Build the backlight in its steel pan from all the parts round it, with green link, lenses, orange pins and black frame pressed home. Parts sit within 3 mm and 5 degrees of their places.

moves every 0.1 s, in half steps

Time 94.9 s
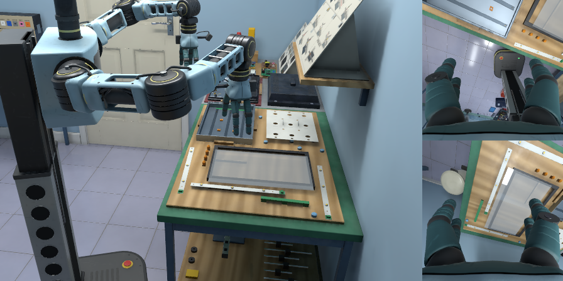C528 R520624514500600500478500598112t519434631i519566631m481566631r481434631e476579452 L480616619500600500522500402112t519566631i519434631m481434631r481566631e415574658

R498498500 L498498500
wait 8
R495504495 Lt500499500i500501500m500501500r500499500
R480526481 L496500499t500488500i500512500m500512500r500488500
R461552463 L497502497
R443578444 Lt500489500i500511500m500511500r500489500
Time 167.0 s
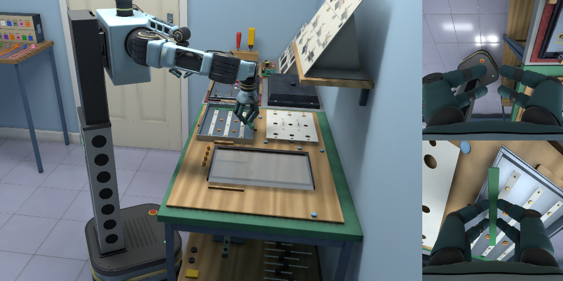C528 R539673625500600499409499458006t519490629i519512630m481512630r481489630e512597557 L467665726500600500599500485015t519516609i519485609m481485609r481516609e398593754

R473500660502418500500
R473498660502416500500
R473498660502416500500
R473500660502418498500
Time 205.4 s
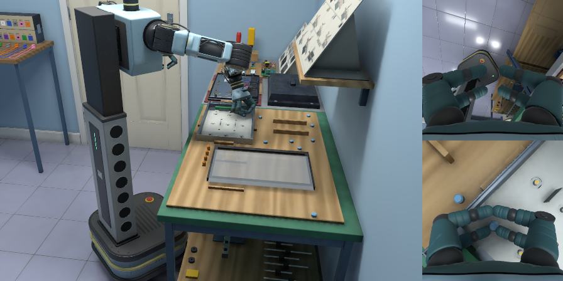C528 R544687660531586459421500439000t519494609i519507609m481512609r481489609e527604614 L442666762500600500599500511015t519516609i519485609m481485609r481516609e368593771

Rr500503499
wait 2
Rt500499500i500500499m500498499r500502499
Rt500493500i500506500m500503499r500496499
Rt500486501i500513501m500509500r500490500
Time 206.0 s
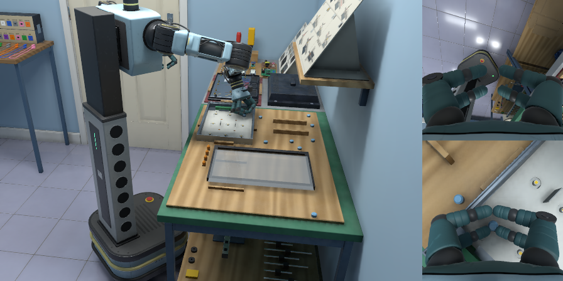C528 R544687660531586459421500439003t519490609i519509608m481513609r481488609e527604614 L441665762500600500599500511015t519516609i519485609m481485609r481516609e367593771

Rt500485500i500514501m500511500r500489500
Rt500490500
Ri500506500r500495500
hold
hold
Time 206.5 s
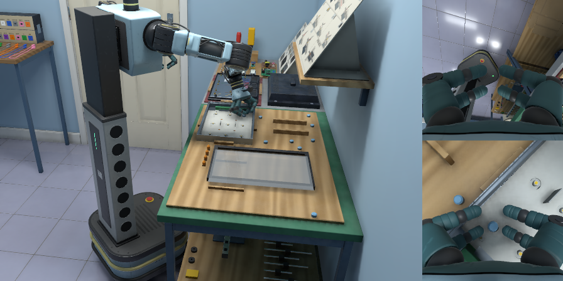C528 R544687660531586459421500439028t519478609i519522609m481523609r481477609e527604614 L442665762500600500599500511015t519516609i519485609m481485609r481516609e367593771

R498498498
R498494498
R504484499502496502500
R514470501504486509500
R528468502506474518500
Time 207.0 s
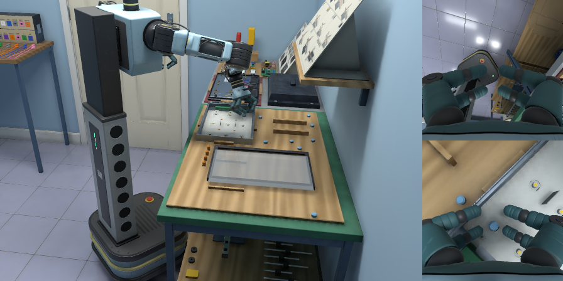C528 R545685660531586461422499437028t519478609i519522609m481523609r481477609e528603613 L442666762500600500599500511015t519516609i519485609m481485609r481516609e367593771

R545478502510458527500
R557492502513446532500
R565500504517438533500
R567504503520434531500
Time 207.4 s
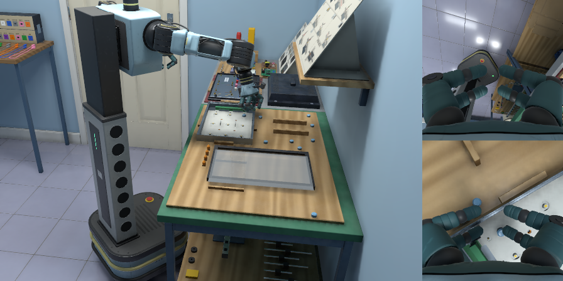C528 R553682661524593474443492418028t519478609i519522609m481523609r481477609e528600606 L442665762500600500599500511015t519516609i519485609m481485609r481516609e367593771

R567504503523432528500
R561506503521438523500
R551510503519446516500
R536512502514462511500
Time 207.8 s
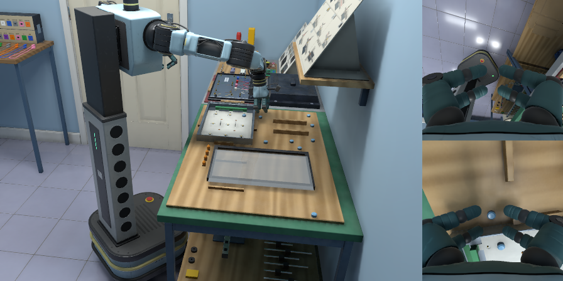C528 R564684663516598493477497403028t519478609i519522609m481523609r481477609e528599602 L442665762500600500599500511015t519516609i519485609m481485609r481516609e367593771

R520508500509478504500
hold
hold
hold
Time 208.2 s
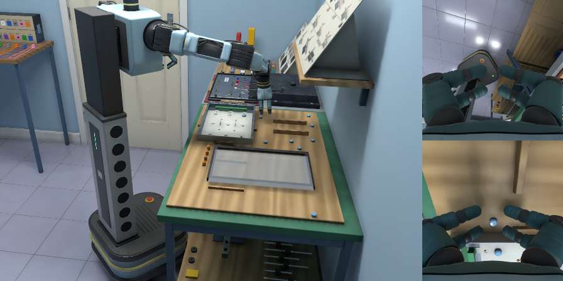C528 R567685663514599498487500401028t519478609i519522609m481523609r481477609e527600601 L442665762500600500599500511015t519516609i519485609m481485609r481516609e367593771

R498498498500500500500
hold
R496504499t500505500i500495500m500495500r500505500
R490516498500500502500
R488524497t500501500i500499500m500499500r500501500
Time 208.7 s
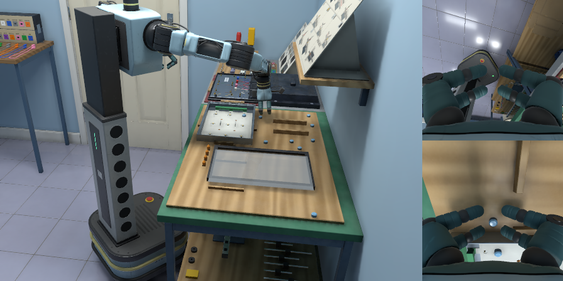C528 R566686663514599498487500401021t519482609i519519609m481519609r481481609e527600601 L442665762500600500599500511015t519516609i519485609m481485609r481516609e367593771

R493528496t500503498i500495497m500495497r500505497
R497524497t500501500i500499500m500499500r500501500
Rt500504498i500494497m500494497r500506497
Rt500506497i500491495m500491495r500509495
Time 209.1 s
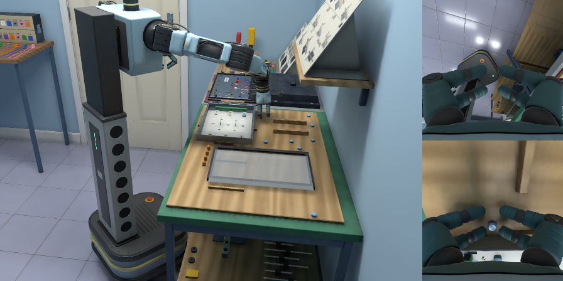C528 R565690663513599498487500401015t519484608i519516608m481516607r481484607e527602602 L442665762500600500599500511015t519516609i519485609m481485609r481516609e367593771

R498500500t500499501i500501501m500500501r500499501
hold
hold
Rm500503502
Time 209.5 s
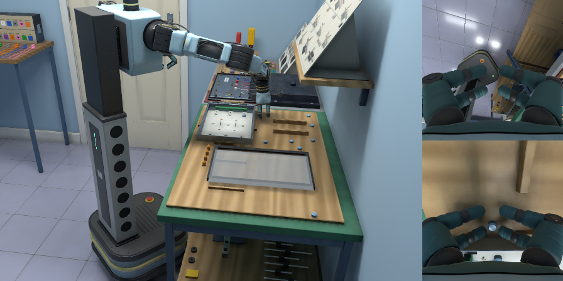C528 R565690663513599498487500401018t519482609i519517609m481517609r481483609e527602602 L442665762500600500599500511015t519516609i519485609m481485609r481516609e367593771

Rr500499501
R499498496
hold
hold
hold
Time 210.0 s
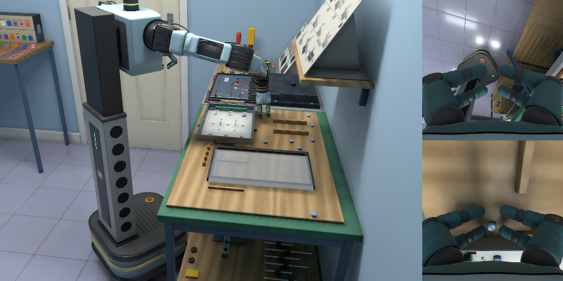C528 R565690662513599498487500401019t519482609i519517609m481517609r481482609e527602602 L442665762500600500599500511015t519516609i519485609m481485609r481516609e367593771

hold
R498502500t500505500i500495500m500495500r500505500
R498504500
Rt500505500i500495500m500495500r500505500
Rt500505500i500495500m500495500r500505500
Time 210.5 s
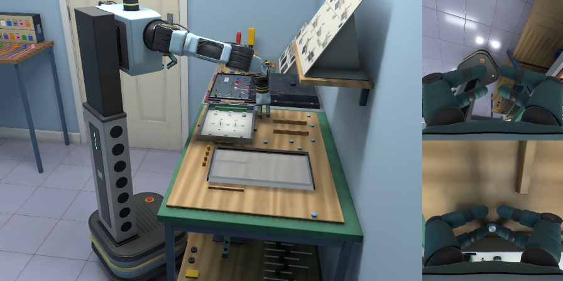C528 R565691662513599498487500401009t519487609i519513609m481513609r481487609e527603602 L442665762500600500599500511015t519516609i519485609m481485609r481516609e367593771

R498500498t500505500i500495500m500495500r500505500
Rt500505500i500495500m500499500r500500499
Rt500505500i500495500m500501500r500499500
Rt500505500i500495500
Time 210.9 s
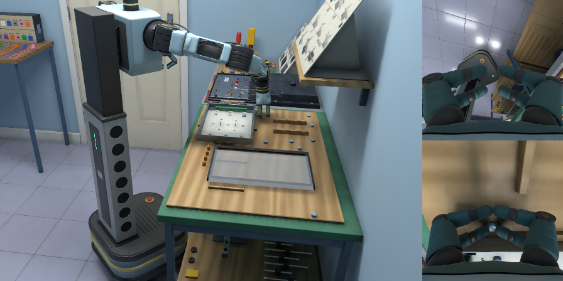C528 R565691662513599498487500401000t519493609i519508609m481511609r481487609e527603602 L442665762500600500599500511015t519516609i519485609m481485609r481516609e367593771

Rt500500499i500499499m500497499r500503499
Ri500499498m500496498r500504498
Rt500499498
Rt500501499i500498498m500496498r500505498
R500496500t500502499i500498498m500495497r500505497
R500492500
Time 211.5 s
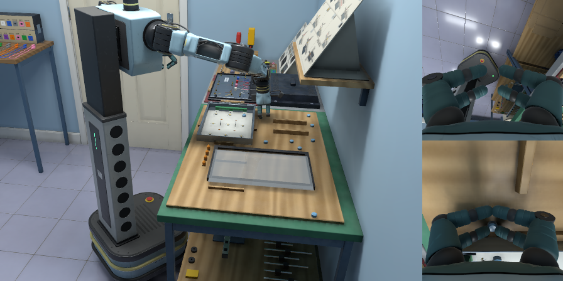C528 R565691662513599498487500401000t519493608i519507608m481511609r481488609e527603602 L442665762500600500599500511015t519516609i519485609m481485609r481516609e367593771

R500488500t500501500i500500499m500497499r500503499
R498482498t500499500m500497498r500503498
R496462499t500499500
R488446499t500500499i500499500m500497498r500503498
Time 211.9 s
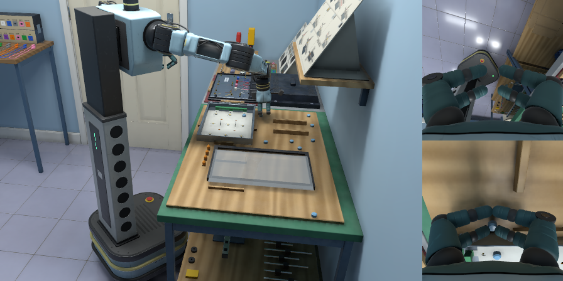C528 R565687663513599498487500401000t519493608i519507608m481511609r481488609e527601601 L442665762500600500599500511015t519516609i519485609m481485609r481516609e367593771

R454444502t500502498i500497498m500494496r500506496e501470478
R419456505t500504498i500495497m500492495r500508495
R386474507t500504498i500494496m500492494r500509494
R369488510t500501500i500499499m500496497r500504497
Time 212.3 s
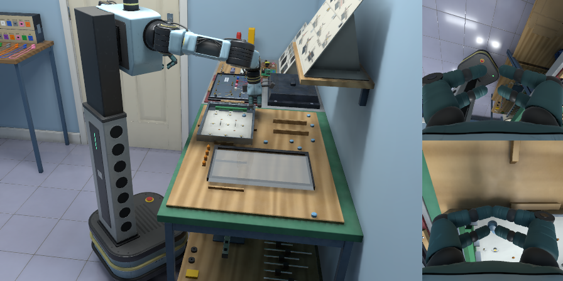C528 R552680663514599498487500401000t519494607i519506607m481511609r481488609e527597596 L442665762500600500599500511015t519516609i519485609m481485609r481516609e367593771

R365498509t500499500i500501500m500497498r500503498
R373506509t500499500
R403522505
R434536504t500501500i500498499m500496497r500504497
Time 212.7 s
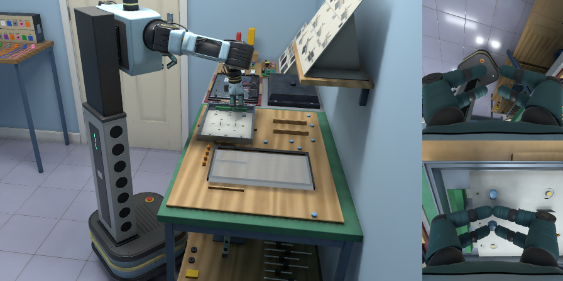C528 R533681665514599498487500401000t519493608i519507608m481511609r481488609e526598595 L441665762500600500599500511015t519516609i519485609m481485609r481516609e368593771

R465534500t500503498i500495497m500493495r500507495
Rt500504498i500494496m500491494r500509494
Rt500502499i500496498m500493496r500507496
Rt500499501i500501501m500497498r500503498
hold
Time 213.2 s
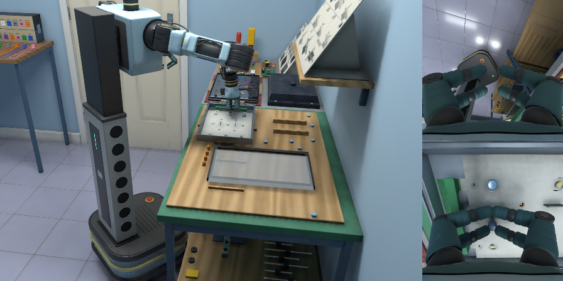C528 R530685665513599498487500401000t519493608i519507608m481511609r481488609e526600596 L442665762500600500599500511015t519516609i519485609m481485609r481516609e368593771

Ri500501500
R498502500
R500506498t500502498i500497497m500494496r500506496
R500510498t500504497i500494496m500491494r500509494
R500510498i500494496
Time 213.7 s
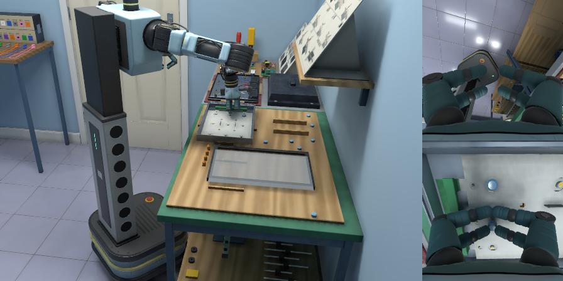C528 R530686665513599498487499401000t519494607i519506607m481511609r481488609e526600596 L442666762500600500599500511015t519516609i519485609m481485609r481516609e368593771

R498508500t500501500i500499500m500496497r500504497
R498508500t500499501i500501501m500497498r500503498
R498508498
R498506498
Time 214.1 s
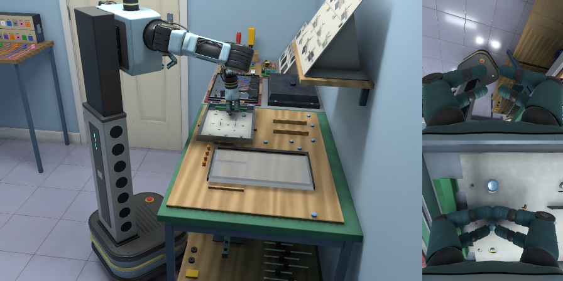C528 R530687665513599498487500401000t519493608i519507608m481511609r481488609e526601597 L442665762500600500599500511015t519516609i519485609m481485609r481516609e368593771

R498504498
Rt500502498i500497498m500494496r500506496
Rt500504497i500494496m500492494r500509494
Rm500491494
Rt500501500i500499499m500496497r500505497
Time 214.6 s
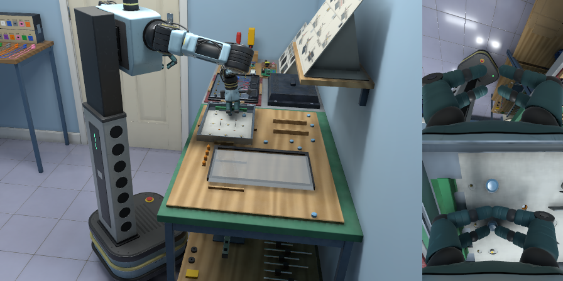C528 R530688665513599498487500401000t519494607i519506607m481511609r481488609e526601597 L442666762500600500599500511015t519516609i519485609m481485609r481516609e368593771

Rt500499501i500501501m500497498r500503498
R498502500
R498510498i500501500
R498518498i500500499
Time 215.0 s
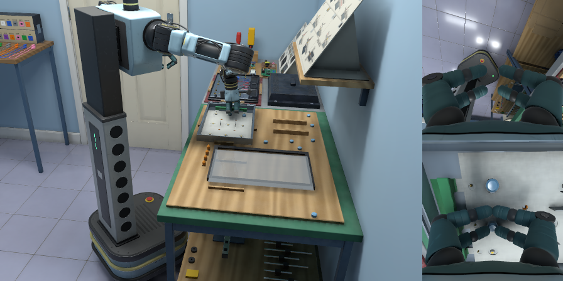C528 R530689665513599498487500401000t519493608i519507608m481511609r481488609e526602597 L442665762500600500599500511015t519516609i519485609m481485609r481516609e368593771

R498524498t500504497i500494496m500492494r500508494
R500526498t500507494i500489491m500487490r500514490
R498526498t500508493i500488490m500485489r500516489
R498522498t500505497i500493495m500488494r500512494
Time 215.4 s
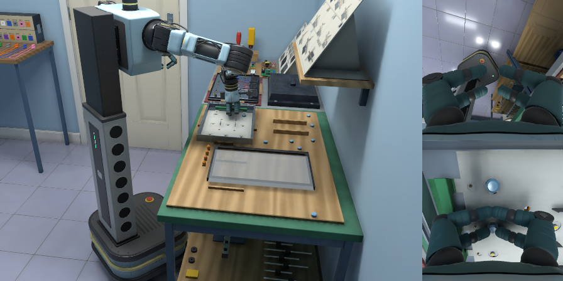C528 R530690665513599499487500401000t519494607i519505606m481512606r481489606e526602597 L441665762500600500599500511015t519516609i519485609m481485609r481516609e368593771

R498508498t500501500i500498499m500492498r500507498
R499496496t500497501i500503501m500496501r500503501
R499494496i500503501
hold
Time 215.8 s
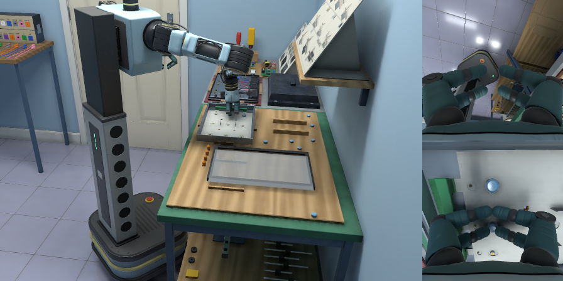C528 R530689665512599498487500401000t519492608i519507607m481511608r481488608e526602597 L442666762500600500599500511015t519516609i519485609m481485609r481516609e368593771

R498496498t500501499i500499499m500494498r500505498
Rt500505496i500493494m500489493r500511493
Rt500509494i500488490m500484488r500516488
hold
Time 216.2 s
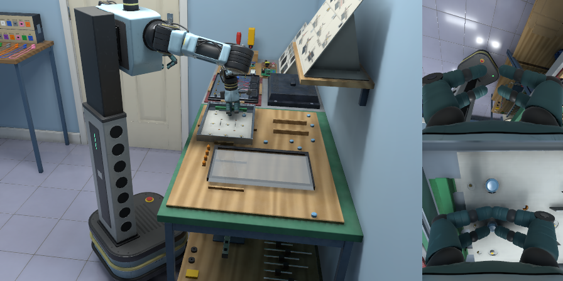C528 R530689665513599498487500401000t519494606i519505605m481511609r481488609e526602597 L442665762500600500599500511015t519516609i519485609m481485609r481516609e367593771

Rt500504497i500493494m500487489r500514489
Rt500494500i500503499m500496494r500505494
Rt500484503i500516503m500508499r500494499
Rt500481503i500520504m500512500r500489500
Rt500486503m500513501r500487501
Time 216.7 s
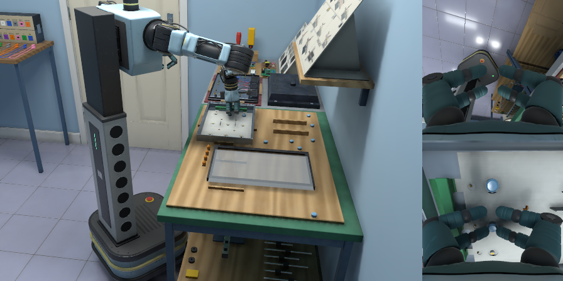C528 R530689665513599498487500401017t519482608i519515607m481515608r481485608e526602597 L442665762500600500599500511015t519516609i519485609m481485609r481516609e368593771

Rt500494501i500509502m500508501r500492501
Rm500503500
Rt500501500
R500498498i500499500
R500494498
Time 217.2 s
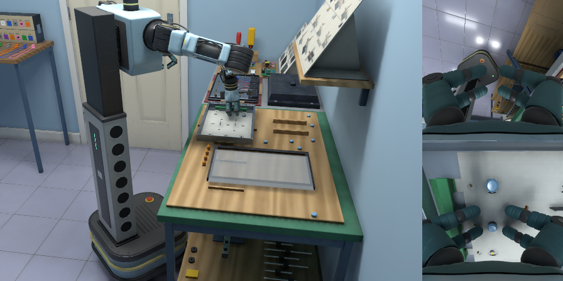C528 R530689665513599498487500401031t519477609i519524609m481523609r481477609e526602597 L442665762500600500599500511015t519516609i519485609m481485609r481516609e367593771

R505478495
R513452489500502498500t500501500i500499500e501472486
R537442471499504496500e497466467
R571448446497508493500
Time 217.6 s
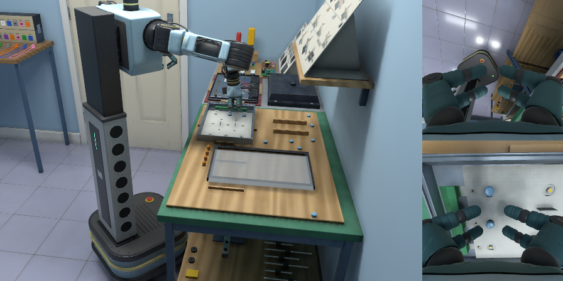C528 R534681662515599498486500401029t519477609i519523609m481523609r481477609e526598594 L442666762500600500599500511015t519516609i519485609m481485609r481516609e368593771

R603468425496510491500
R622482410496512489500
R628492405494512488500
R630496404495512487500
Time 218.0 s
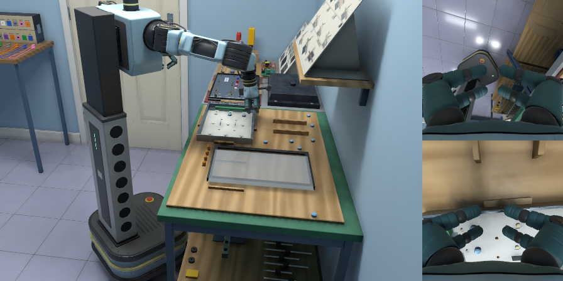C528 R554678648520598494479499402029t519478609i519523609m481523609r481477609e523595584 L442665762500600500599500511015t519516609i519485609m481485609r481516609e367593771

R630498404495512487500
R630498404495512487500
R630498404497512485500e496496491
R630496404495512485500e502496502
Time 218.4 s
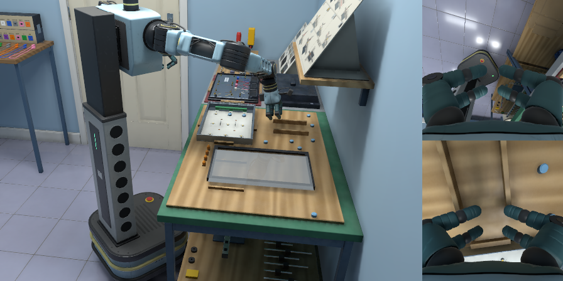C528 R576678632526596491472498404029t519478609i519523609m481523609r481477609e521595580 L442665762500600500599500511015t519516609i519485609m481485609r481516609e367593771

R630496404495512485500e506498512
R630496406495510485500
R630496406497510485500
R627498407497510485500
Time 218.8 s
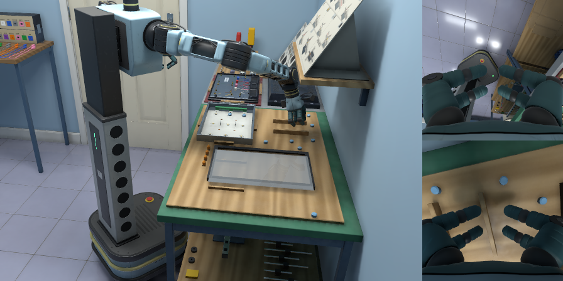C528 R599678617532594487466499406029t519478609i519523609m481523609r481477609e523595583 L442665762500600500599500511015t519516609i519485609m481485609r481516609e367593771

R613512417497510485500
R586532437497508487500
R554538461
R525528481
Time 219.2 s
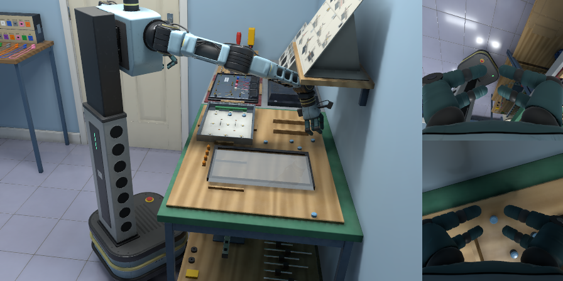C528 R613682606536592485462500408029t519478609i519523609m481523609r481477609e525601593 L442665762500600500599500511015t519516609i519485609m481485609r481516609e367593771

hold
hold
hold
R498500502500500498500
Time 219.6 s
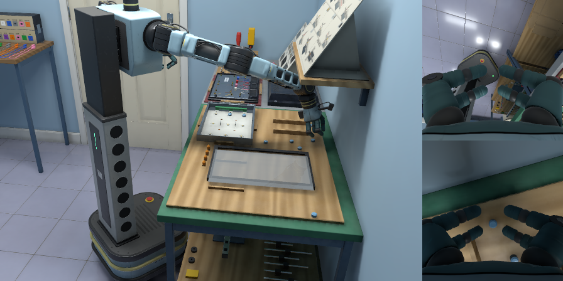C528 R614683606537592484462500408029t519478609i519523609m481523609r481477609e526602594 L442665762500600500599500511015t519516609i519485609m481485609r481516609e367593771

hold
hold
R496508499t500505500i500495500m500495500r500505500
R497518497
